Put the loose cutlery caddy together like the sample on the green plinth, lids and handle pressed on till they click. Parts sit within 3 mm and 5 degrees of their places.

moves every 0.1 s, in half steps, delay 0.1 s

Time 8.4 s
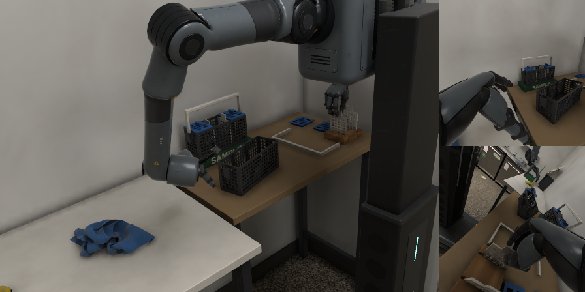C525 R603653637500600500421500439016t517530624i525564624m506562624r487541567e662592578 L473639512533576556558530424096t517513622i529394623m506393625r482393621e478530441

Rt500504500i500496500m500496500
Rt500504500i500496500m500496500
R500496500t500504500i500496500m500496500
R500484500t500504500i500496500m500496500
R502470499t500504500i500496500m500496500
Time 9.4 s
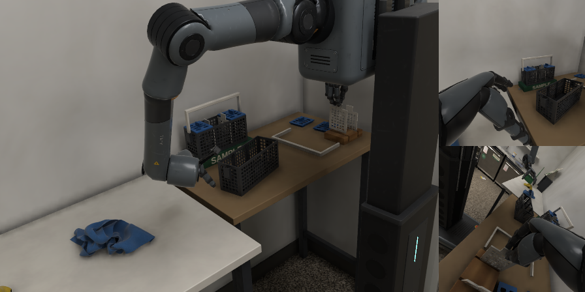C525 R603642637500600501421500439000t517538624i524554625m506554624r487541566e664590578 L473639512533576556558530424096t517513622i529394623m506393625r482393621e478530441

Rt506538478i498481490m500481489r500500497
Ri498480490r500500497
Rt506536479r500500497
R496498497r500500497
R488484490r500500497
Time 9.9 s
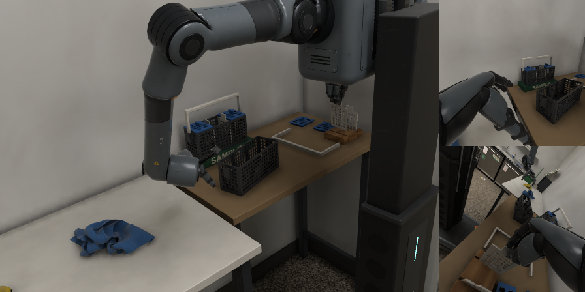C525 R603641637500600500421500439000t517541622i524554624m506553624r487541562e665589578 L473639512533576556558530424096t517513622i529394623m506393625r482393621e478530441

R475468481e497506493
R451462464r500501497
R428460448500496500500
R417464438499492503500
R410468435499492503500r500501499
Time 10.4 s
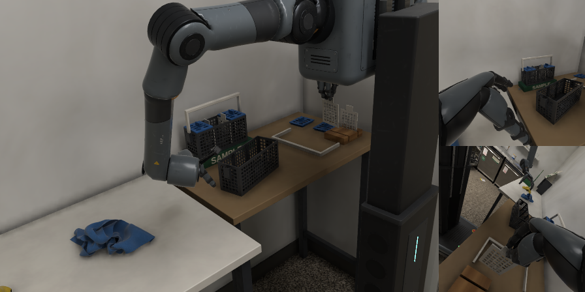C525 R590632627499600501422500437000t517541622i524554624m506553624r487542558e663591577 L473639512533576556558530424096t517513622i529394623m506393625r482393621e478530441

R405470433499492503500
R405472433499490503500e461522512
R407474432500490504500e455524513
R407476432500490504500e451522517
R407478432499490503500e443520521
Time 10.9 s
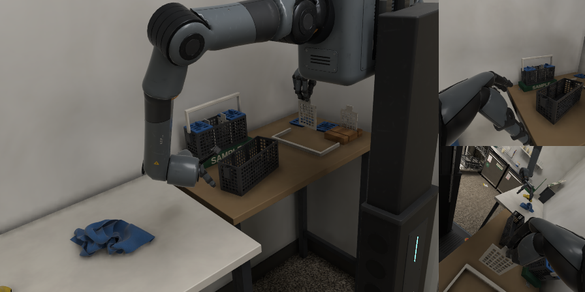C525 R564624608497600500428498431000t517541622i524554624m506553624r486543557e654596580 L473640512533576556558530424096t517513622i529394623m506393625r482393621e478530441

R404478431498490505500e437520522
R404478431498490505500e432520520
R406480430499490503500e425518519
R406482430499490503500e418514515
R404484431498490505500e416510510
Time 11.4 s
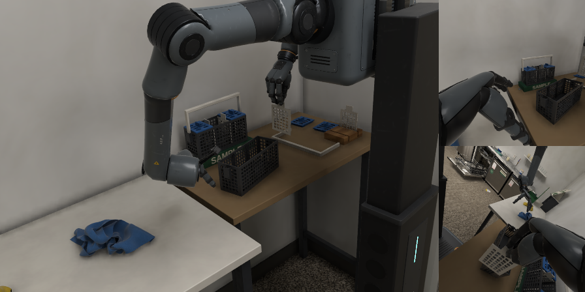C525 R538619588495600499435496424000t517541622i524554624m506553624r486543557e636601586 L473639512533576556558530424096t517513622i529394623m506393625r482393621e478530441

R404484431498492505500e414506506
R406488430499492503500e412502503
R414492437499494503500e420498496
R425498445e433496495
R447506459499498503500e457492508
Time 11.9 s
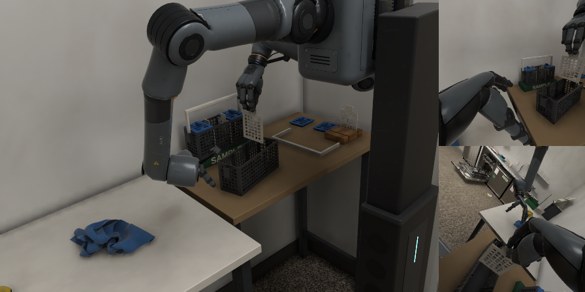C525 R513616569494600498441495419000t517541622i524554624m506553624r486543557e611602588 L473640512533576556558530424096t517513622i529394623m506393625r482393621e478530441

R468510475e480488519
R487508491e495492513
Re503498505
hold
hold
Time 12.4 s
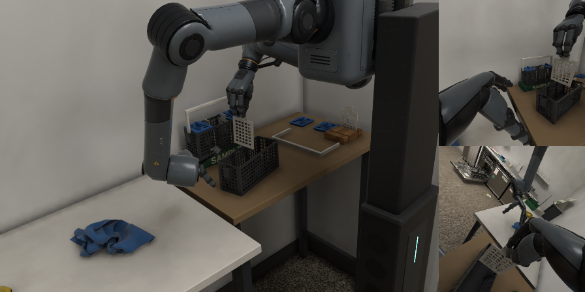C525 R507618564493600498442494419000t517541622i524554624m506553624r486543557e605600590 L473640512533576556558530424096t517513622i529394623m506393625r482393621e478530441

hold
R496512502497498504500
R495522504495496507500
R498526505495496507500
R500522504496496506500t506535480i498479489
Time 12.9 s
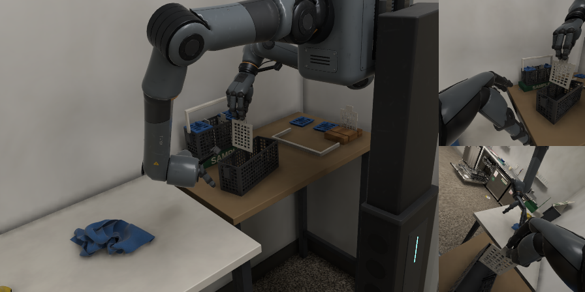C525 R506621565490599495443490418000t517541622i524554624m506553624r486543557e606601590 L473640512533576556558530424096t517513622i529394623m506393625r482393621e478530441

R499518503
R498516501
R501512497
R503510496
R504510498
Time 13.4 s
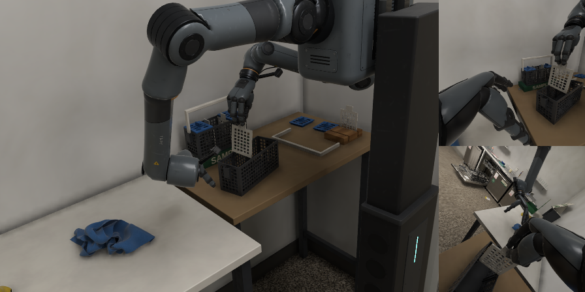C525 R506625565488599494445488417000t517541623i524554624m506553624r486543557e608601589 L473640512533576556558530424096t517513622i529394623m506393625r482393621e478530441

R502510499
R497516504496498497500
R490520507492498493500
R486522509491500491500
R489524510493500490500
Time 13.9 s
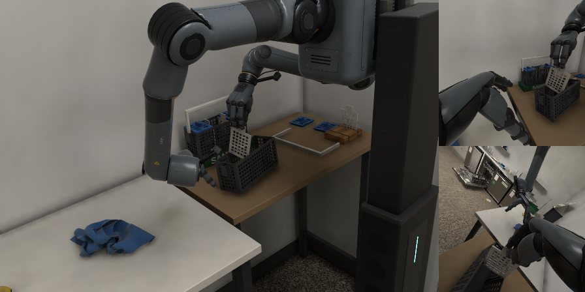C525 R505629565491599490445486417000t517541623i524554624m506553623r486543557e607601589 L473639512533576556558530425096t517513622i529394623m506393625r482393621e478530441

R493522508
hold
hold
R503510501
hold
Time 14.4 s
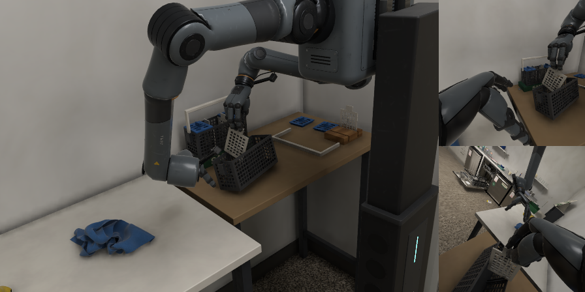C525 R503631566494599488445487418000t517541622i524554624m506553623r486543557e604600589 L473639512533576556558530425096t517513622i529394623m506393625r482393621e478530441

hold
hold
R499504503
R501500502
R501498502
R500494500
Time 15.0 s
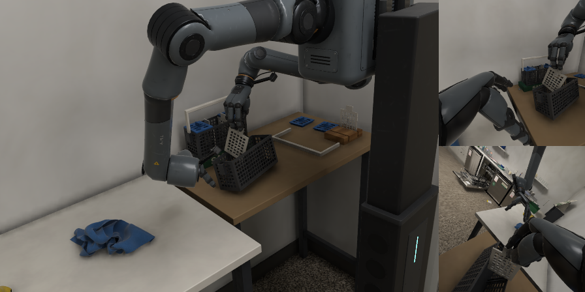C525 R504630566494599488445487418000t517541622i524554624m506553624r486543557e604600590 L473640512533576556558530424096t517513622i529394623m506393625r482393621e478530441

R502492499
R502492499
R500492500
R500492500
R500490500
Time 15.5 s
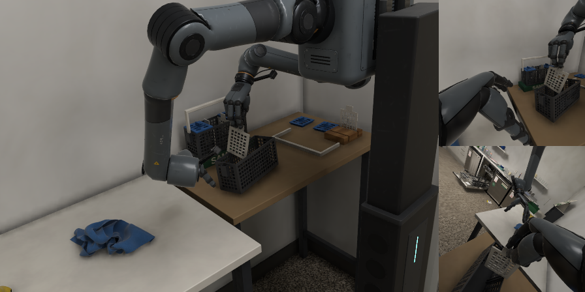C525 R504628566494599488445487418000t517541622i524554624m506553624r486543557e604600590 L473639512533576556558530424096t517513622i529394623m506393625r482393621e478530441

R498488501
R500484500
R500478500499500498500
R501472502496500497500
R503470501495500494500
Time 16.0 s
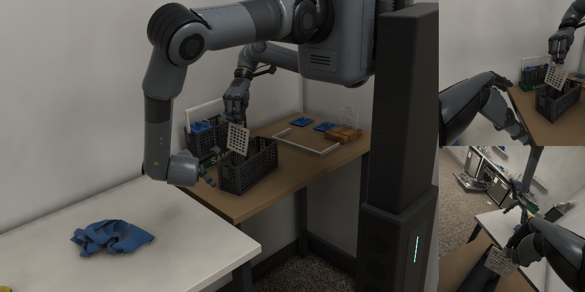C525 R504624566495599487444487418000t517541622i524554624m506553624r486543557e603599591 L473639512533576556558530424096t517513622i529394623m506393625r482393621e478530441

R504478500489498486500e483488515
R504490500481498480500e479482526
R504498503481498480500e483484519
R504500503486498485500
hold
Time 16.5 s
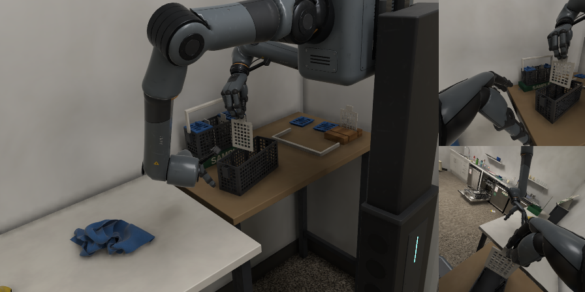C525 R505620566510596475443484419000t517541622i524554624m506553624r486543557e599596595 L473639512533576556558530424096t517513622i529394623m506393625r482393621e478530441

hold
R502500499500500500500 L502500499
hold
hold
Rt507535481i498478489
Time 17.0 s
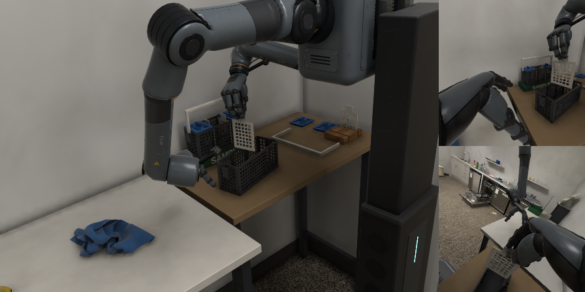C525 R505620566512596473443484419000t517541622i524554624m506553624r486543557e598596595 L473640512533576556558530424096t517513622i529394623m506393625r482393621e478530441

hold
hold
R501506497508504507500
R500514496513506514500
R501516497513504514500
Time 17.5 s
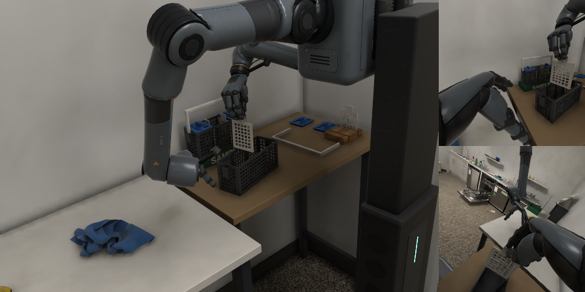C525 R505621566508597476442485420000t517541623i524555624m506553624r486543557e599596595 L473640512533576556558530424096t517513622i529394623m506393625r482393621e478530441

R502514499510504511500
R500512500505502506500
R499512498
R500512500501500502500
R500510500
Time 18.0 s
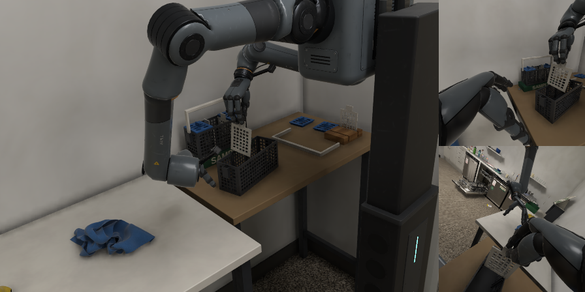C525 R505625566501598482442486420000t517541623i524555624m506553624r486543557e603598594 L473640512533576556558530424096t517513622i529394623m506393625r482393621e478530441

R500506500
hold
hold
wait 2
R503500496500498500500
R506500495
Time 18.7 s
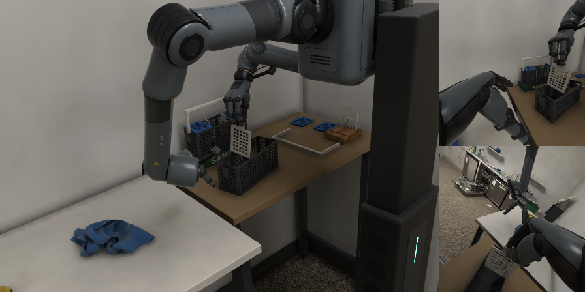C525 R505626566500598482442486420000t517541623i524555624m506553624r486543557e603598593 L473640512533576556558530424096t517513622i529394623m506393625r482393621e478530441

R507502497499498498500
R505506497499498498500t506534481i498477488
R500510500
R496512502499500498500
R492514506495500494500
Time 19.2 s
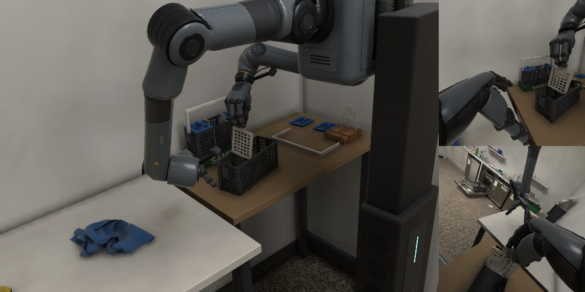C525 R506628565501598482443486419000t517541623i524555624m506553624r486543557e604598593 L473640512533576556558530424096t517513622i529394623m506393625r482393621e478530441

R487518511491498491500
R486520511490498489500
R487518511492500488500e477488511
R494508505e488490512
R499502503
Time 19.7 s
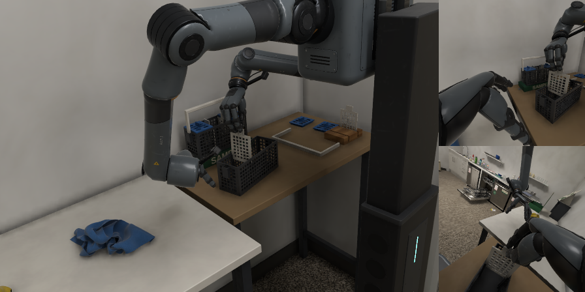C525 R503632567510596475442486420000t517541623i524554624m506553624r486543557e598596594 L473640512533576556558530424096t517513622i529394623m506393625r482393621e478530441

hold
hold
hold
hold
R498522501497500499500
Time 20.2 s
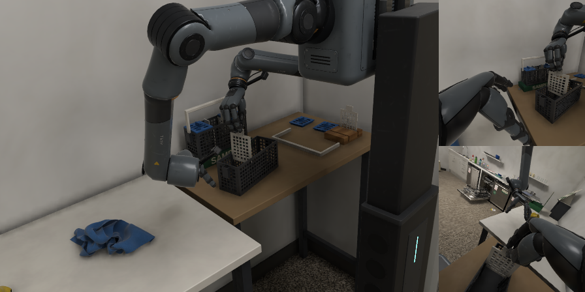C525 R503632567510596475442486420000t517541623i524554624m506553624r486543557e598596595 L473640512533576556558530424096t517513622i529394623m506393625r482393621e478530441

R498544501496500497500e496496506
R497558499e495492513
R498562501
R500558500
R499548498e496498500
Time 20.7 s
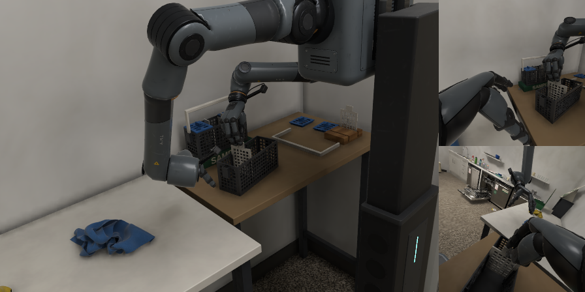C525 R503646568512596474442485420000t517541623i524554624m506553624r486543557e596595596 L473640512533576556558530424096t517513622i529394623m506393625r482393621e478530441

R499534498e495492509
R500522500e497492508
Re500496504
hold
hold
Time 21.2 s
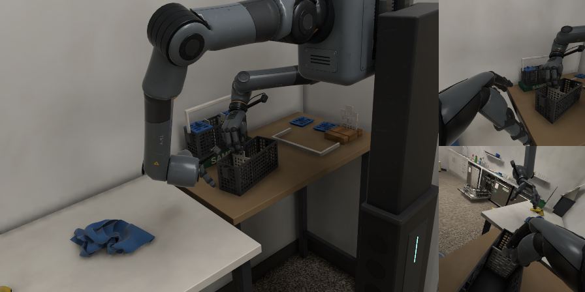C525 R502652568511596474442485420000t517541623i524554624m506553624r486543557e595594597 L473640512533576556558530424096t517513622i529394623m506393625r482393621e478530441

R500504500t503518493i499488495m500490495
Rt501500500i500499500m500499500
Rt500499500i500501500m500501500
R501506502t500499500i500502500m500502500
Rt500499499i500502499m500502499
R500498500t500498500i500502500m500503500
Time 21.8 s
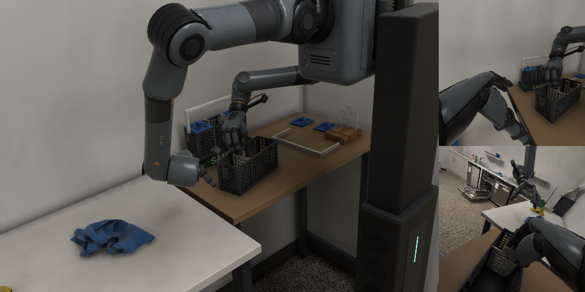C525 R502653568511596474442485420001t518538623i524557625m506555625r486543557e595594597 L473640512533576556558530424096t517513622i529394623m506393625r482393621e478530441

R502478499t499491500i501509500m500509500r500499504
R504458503t499485500i501513500m500514500r500498506
R511452523500502500500t500483500i501515500m500516500r500498507
R523456547500508500500r500499505
R540468574502524499500r500500504
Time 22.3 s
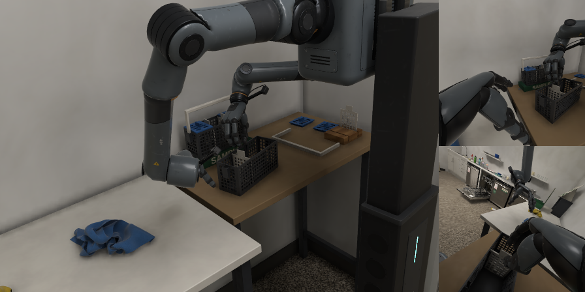C525 R504644571510596474440485421031t517523623i526571624m506571624r487540563e597593599 L473640512533576556558530425096t517513622i529394623m506393625r482393621e478530441

R554478594503540501500
R560486591503554501500
R560490578504562500500r500500501
R558492570506568499500
R555492562505568497500
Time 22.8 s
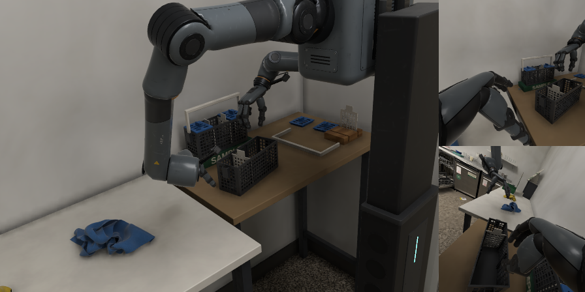C525 R518639594498597476411487455039t517519623i526574625m506574624r487541566e623594602 L473639512533576556558530424096t517513622i529394623m506393625r482393621e478530441

R553494559505568497500
R556496560505570497500
R559496558505570496500e562516421
R560496555505568496500e544520412
R562498554505570496500
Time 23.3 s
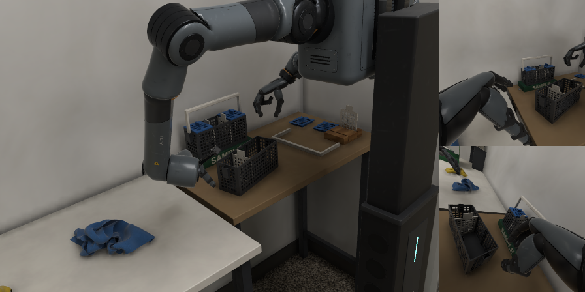C525 R533637611487598485402490518039t517519623i526574625m506574624r487540567e646597588 L473640512533576556558530424096t517513622i529394623m506393625r482393621e478530441

R563498552504570494500
R566498548504570494500
R567498547503570492500
R567498545503570492500
R567500543501570493500
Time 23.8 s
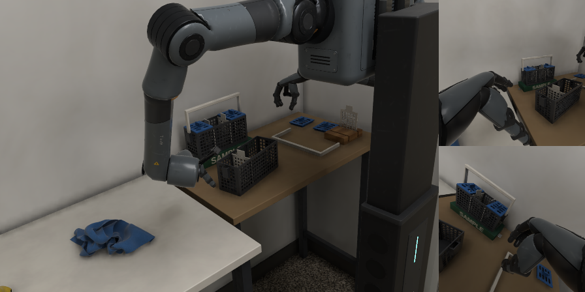C525 R551636624485599497433492574039t517519623i526574625m506574624r487540567e651601564 L473640512533576556558530424096t517513622i529394623m506393625r482393621e478530441

R570502539500570491500
R571502537498568492500e471508463
R570502535498568492500e480506487
R572502534498570492500e484506503
R573502531497570493500e487506515
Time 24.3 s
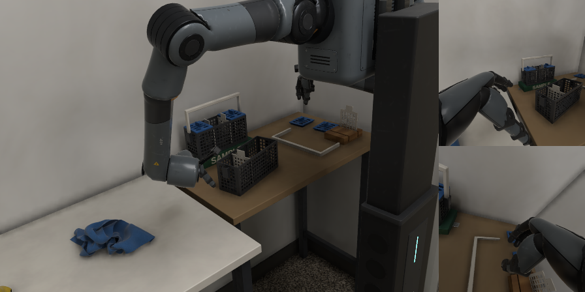C525 R570635636492600504491495600039t517519623i526574625m506574624r487540567e644604551 L473640512533576556558530425096t517513622i529394623m506393625r482393621e478530441

R574502529495568494500e491504527
R573502527495568494500e485506525
R576504523495568494500e485506529
R584506522494568496500e486506522
R595508523494564496500e483506511
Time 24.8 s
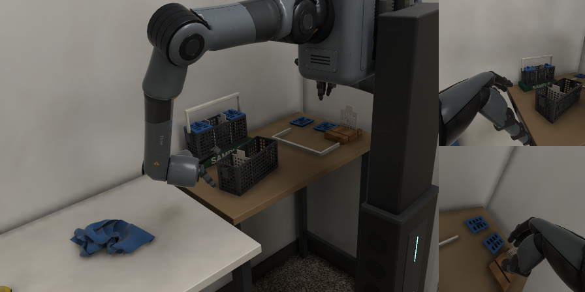C525 R591635644498600503554498584039t517519623i526574625m506574624r487540567e641605556 L473640512533576556558530424096t517513622i529394623m506393625r482393621e478530441

R597512517494550496500e491502500
R593518513495534498500e505498493
R571522505497518499500e513496489
R543520501499508498500e513496489
R520512499
